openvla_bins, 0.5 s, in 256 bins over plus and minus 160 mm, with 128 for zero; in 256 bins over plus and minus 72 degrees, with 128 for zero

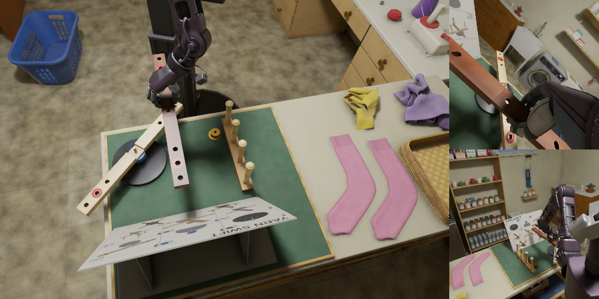R -163 -132 801, -4 51 86, -96 23 -18, 30, tips 13 16 105, 18 59 106, 3 58 105, -10 58 102, -23 54 91. Base. Camera 1678, 4 -51 -86

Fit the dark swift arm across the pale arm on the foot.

128 128 128 128 128 128 50 128 128 128 128 128 128 128 128 128 128 128 128 128 128 128 30 84 128
